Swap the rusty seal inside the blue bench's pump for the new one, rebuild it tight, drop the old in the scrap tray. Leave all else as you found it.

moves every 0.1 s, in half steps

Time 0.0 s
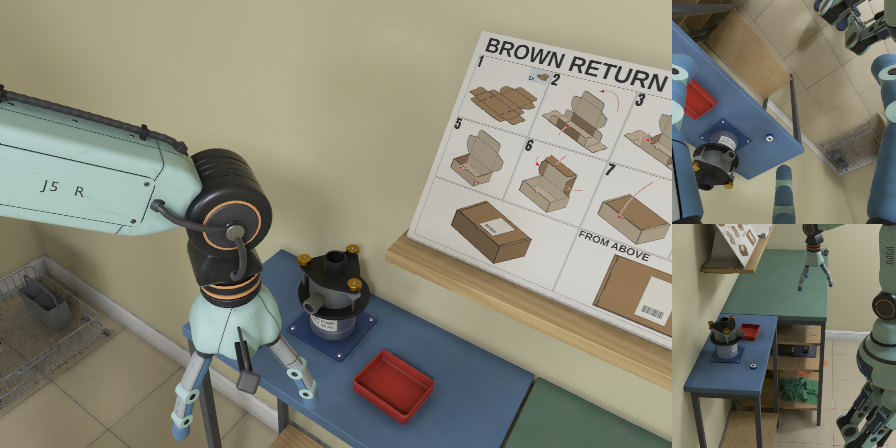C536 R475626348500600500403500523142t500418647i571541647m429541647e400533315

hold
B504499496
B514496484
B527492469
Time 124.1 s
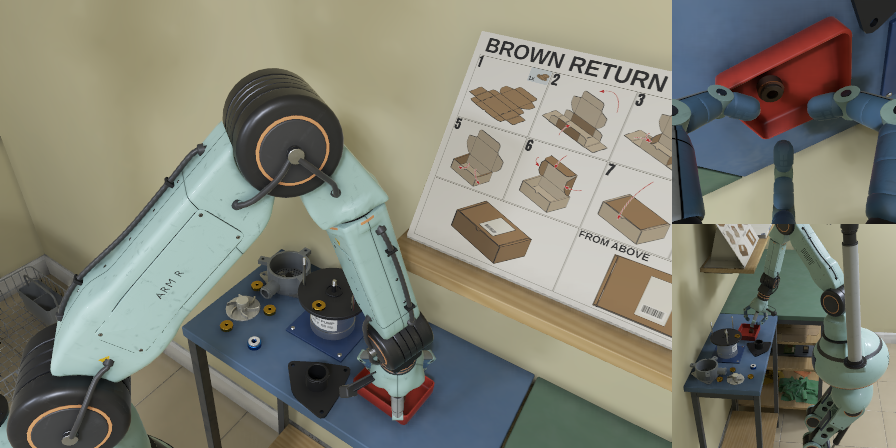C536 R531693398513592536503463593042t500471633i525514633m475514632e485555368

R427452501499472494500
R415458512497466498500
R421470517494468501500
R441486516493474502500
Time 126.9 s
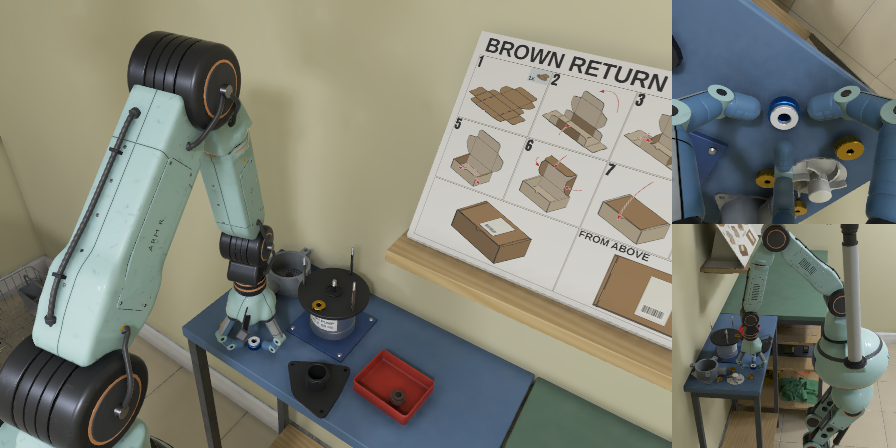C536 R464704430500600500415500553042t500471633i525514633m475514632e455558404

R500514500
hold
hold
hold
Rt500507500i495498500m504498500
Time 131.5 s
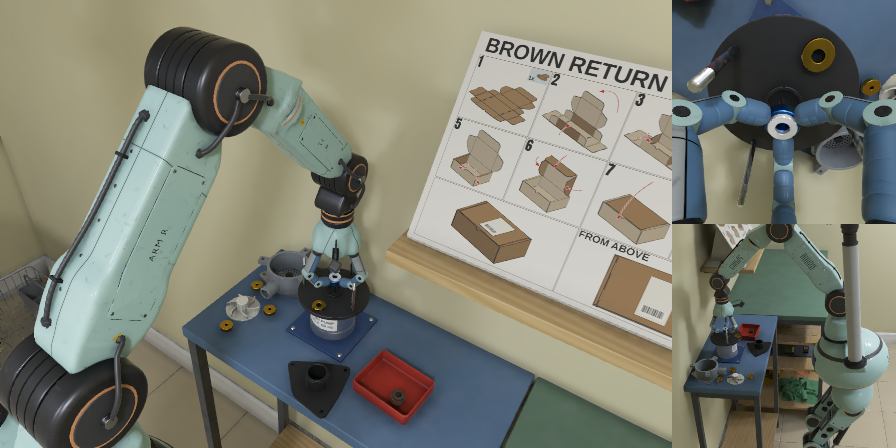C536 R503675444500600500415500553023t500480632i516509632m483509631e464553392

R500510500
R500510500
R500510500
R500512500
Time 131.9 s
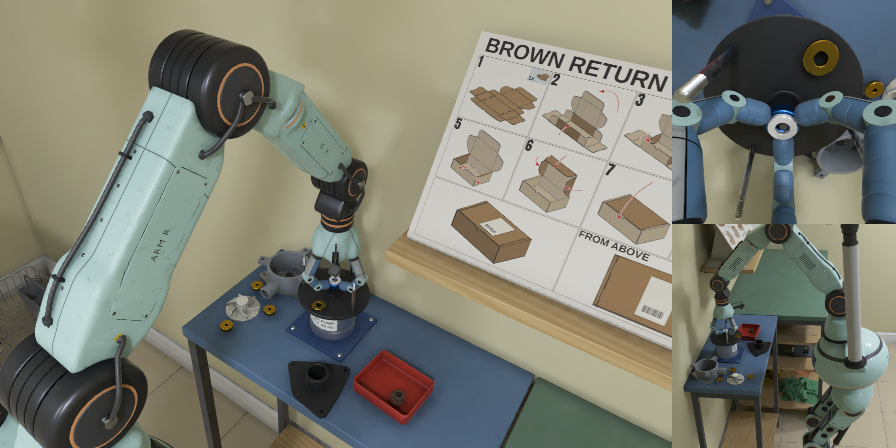C536 R503678444500600500415500553023t500480632i516509632m483509631e465554393

R500512500
R500512500
R500512500
R500510500
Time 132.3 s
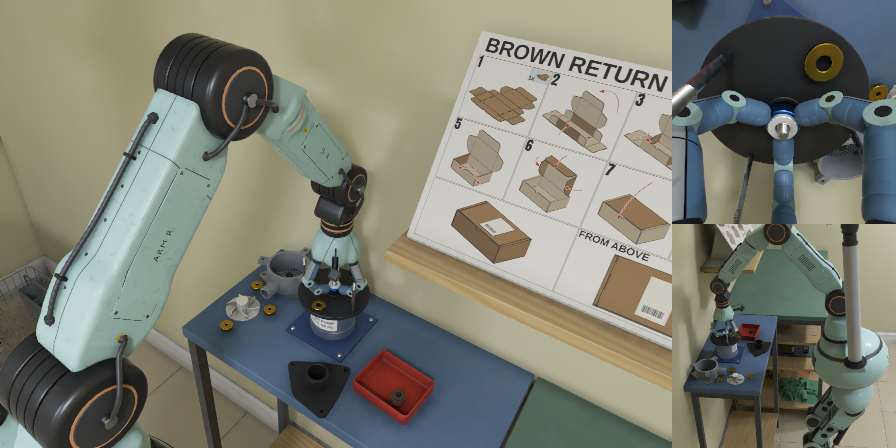C536 R503680444500600500415500553023t500480632i516509632m483509631e466556394

R500510500
R500510500
hold
Rt500504498i494496497m506496497
Rt500505498i493495496m507495496
Rt500506497i492495495m508495495
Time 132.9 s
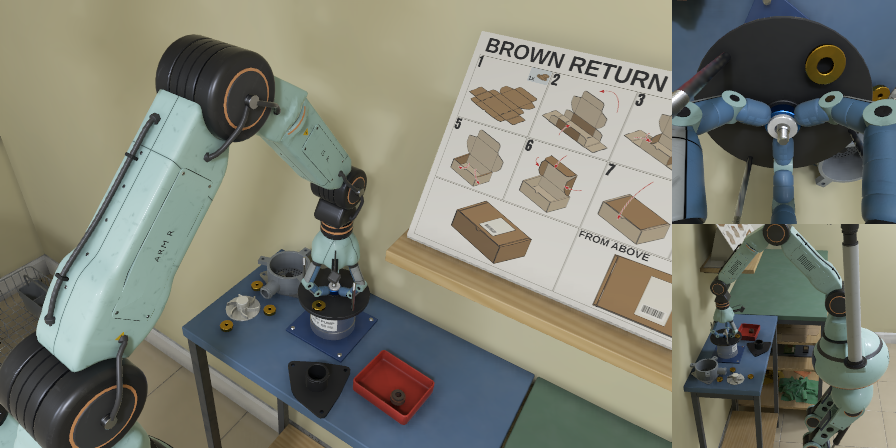C536 R503681444500600500415500553023t500480632i516508632m483509631e466556395

R500500500
hold
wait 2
Rt500504498i494497497m506497497
R500502500t500501499i498499499m502499499
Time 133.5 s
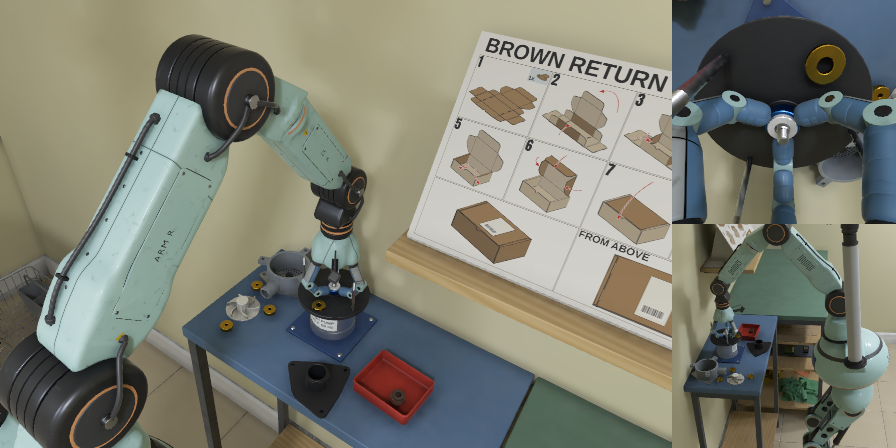C536 R503681444500600500415500553023t500480632i516508632m483509631e466556395

Rt500499500i501501500m499501500
Rt500496500i503502500m497502500
Rt500495500i506503500m495503500
Rt500490501i509506501m492505501
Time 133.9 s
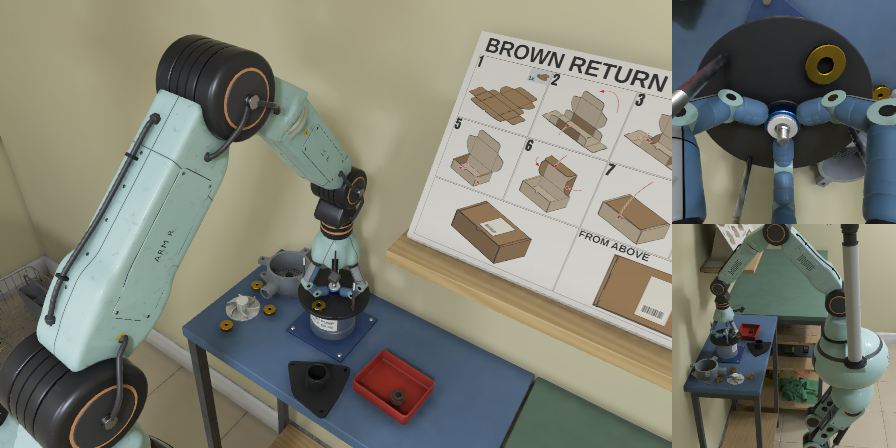C536 R503681444500600500415500553028t500477631i519510631m481510631e466556395

R500502497t500490501i510507501m491506501
Rt500496501i506505501m494504501
R500500500i501501500m498501500
Rt500502500i499499500m501500500
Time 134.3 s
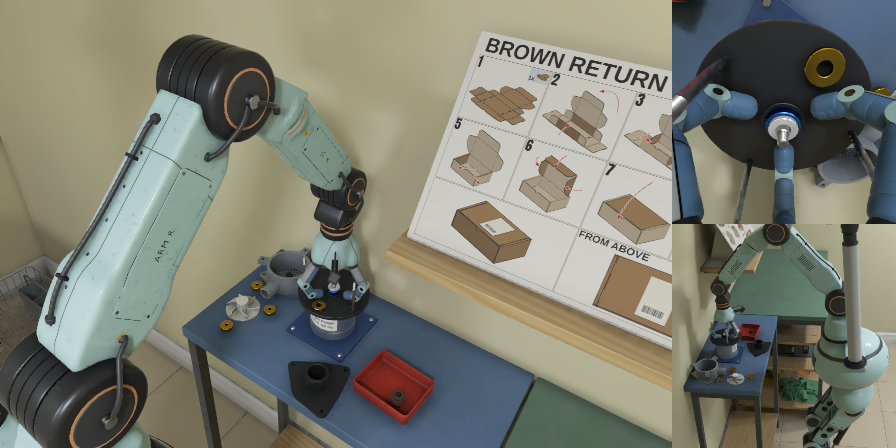C536 R503682444500600500415500553046t500469633i527516632m473515632e466556395

R500496500
R500484500
R500470500
R500444500
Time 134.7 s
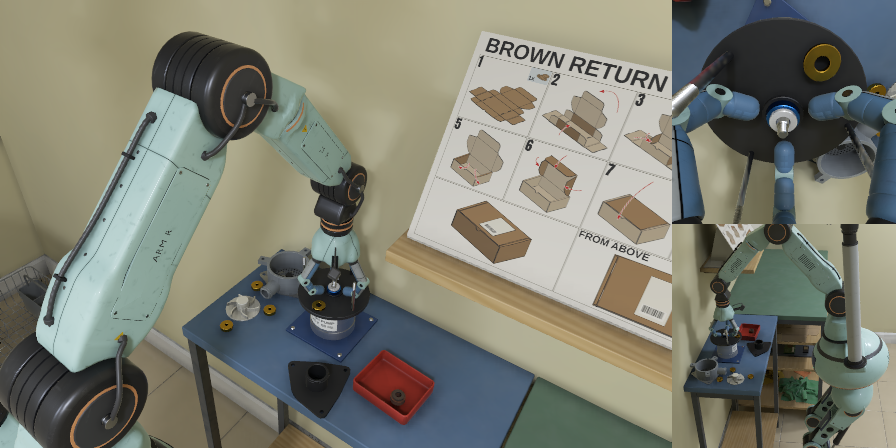C536 R503678444500600500415500553044t500470632i526515632m474515632e465555393

R500420500
R498404499
R496406495
R489428482
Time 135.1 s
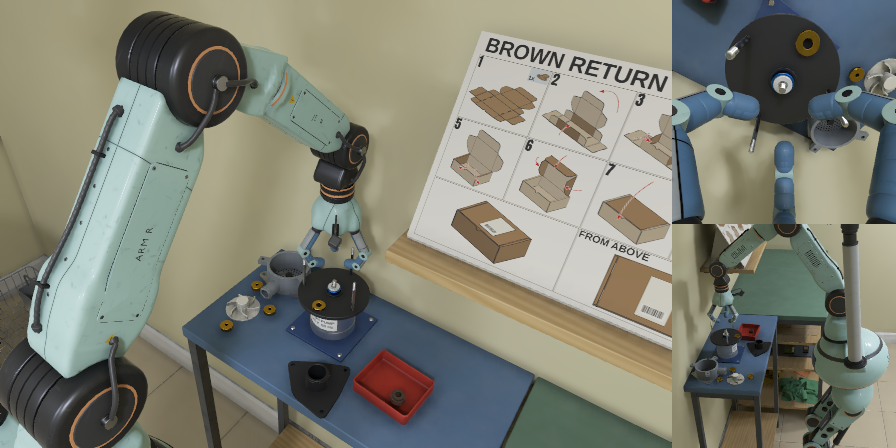C536 R503659444500600500415500553044t500470632i526515632m474515632e459547385

R480456470
R476480468
R480498470
R480522470
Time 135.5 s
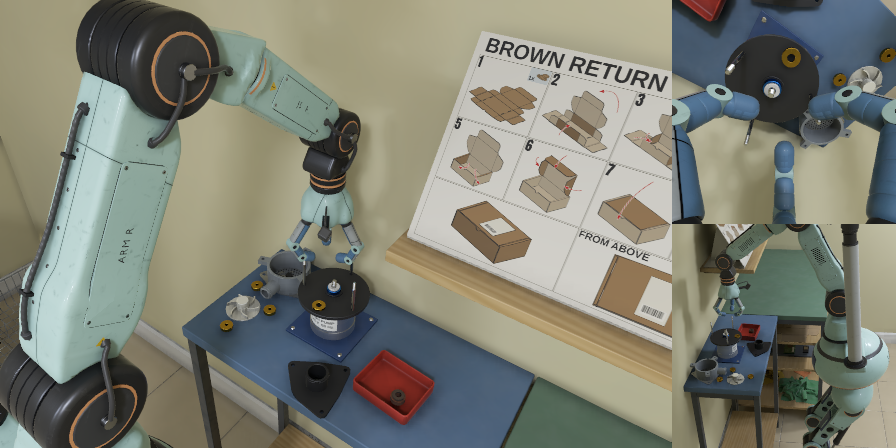C536 R499653438500600500415500553044t500470632i526515632m474515632e454542379

R482542474
R489562485
R496570495500502500500
R500558500
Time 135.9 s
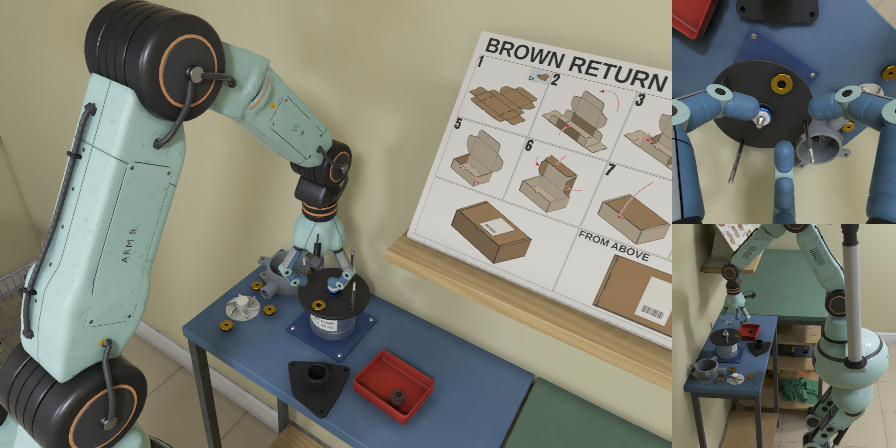C536 R495665433500600500415500553044t500470632i526515632m474515632e456544381

R500534500
R500514500
hold
R500500500
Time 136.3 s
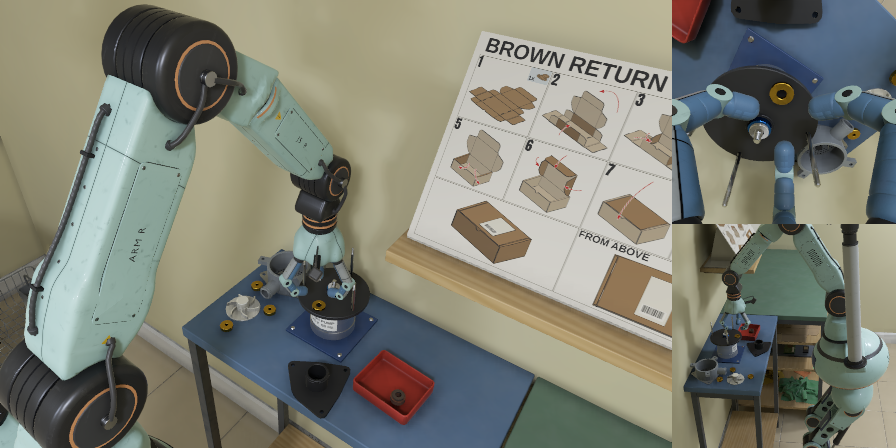C536 R496670433500600500416500554044t500470632i526515632m474515632e458546383

hold
R500502500
R500510500
R502524501
R503540500
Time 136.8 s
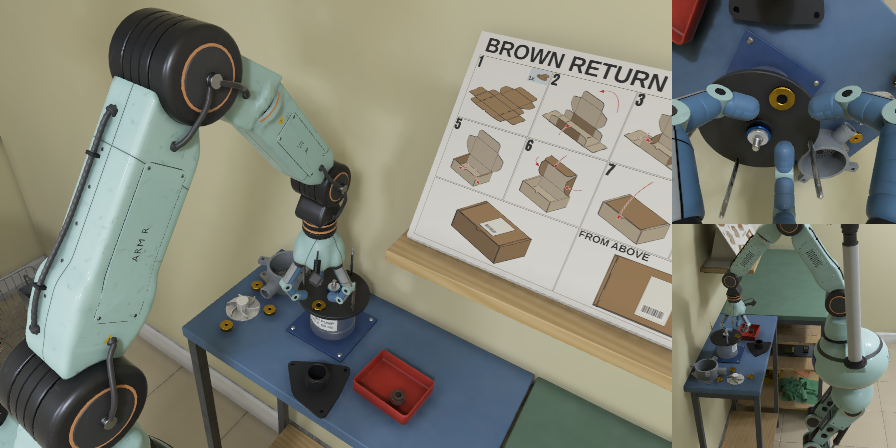C536 R496674433500600500416500554044t500470632i526515632m474515632e459547385

R503546500
R502538501
R500526500
R500512500500498500500
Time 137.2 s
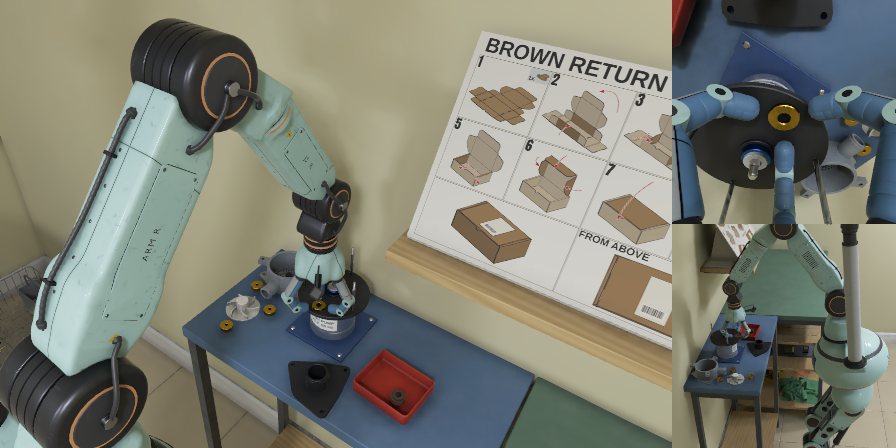C536 R496681433500600500416500554044t500470632i526515632m474515632e462550389

hold
hold
Rt500506500i496498500m504498500
hold
Rt500506500i496498500m504498500
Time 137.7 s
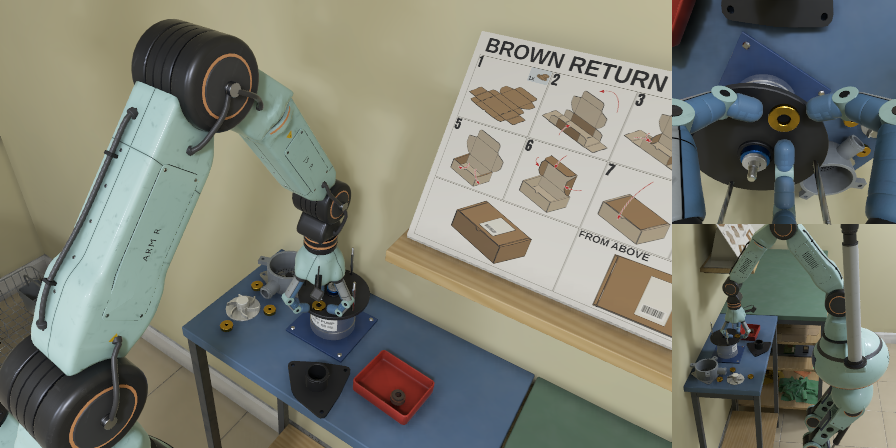C536 R496681433500600500415500553037t500474632i524513632m477514632e462551389

Ri496498500m504497500
Rt500502500i496498500m504497500
Rt500502500i496498500
Rt500503500i496498500m504498500
